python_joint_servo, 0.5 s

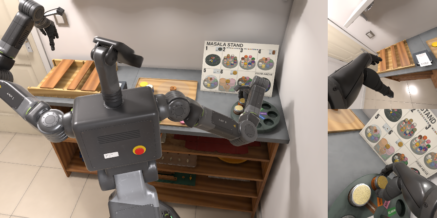R joints -17 54 45 79 69 -70 -30, 316 -675 54, 1 0 -100, 99 -10 1, 44, tips 15 17 124, 24 75 125, 6 75 125, -11 43 56, -22 41 51. L joints 112 45 -65 90 79 -102 41, 493 242 466, 0 0 -100, -100 2 0, 96, tips 15 12 123, 21 -106 124, 4 -106 125, -13 -107 122, -28 -104 102. Torso joints 341. Base. Camera -759 -54 1053, 74 -12 -66, -20 -98 -5
right.servo_j([-0.295, 0.942, 0.779, 1.387, 1.212, -1.216, -0.521])
right.gripper.move(0.044)
right.move_thumb(0.015, 0.017, 0.124)
right.move_index(0.024, 0.075, 0.125)
right.move_middle(0.006, 0.075, 0.125)
right.move_ring(-0.011, 0.043, 0.056)
right.move_little(-0.022, 0.041, 0.051)
left.servo_j([1.948, 0.784, -1.138, 1.572, 1.376, -1.786, 0.709])
left.gripper.move(0.096)
left.move_thumb(0.015, 0.012, 0.123)
left.move_index(0.021, -0.106, 0.124)
left.move_middle(0.004, -0.106, 0.125)
left.move_ring(-0.013, -0.107, 0.122)
left.move_little(-0.028, -0.104, 0.102)
torso.move(0.341)
base.move(0.000, 0.000, 0.000)

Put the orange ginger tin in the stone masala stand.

right.servo_j([-0.294, 0.940, 0.777, 1.386, 1.211, -1.214, -0.523])
right.gripper.move(0.045)
right.move_thumb(0.015, 0.015, 0.124)
right.move_index(0.023, 0.077, 0.125)
right.move_middle(0.006, 0.076, 0.125)
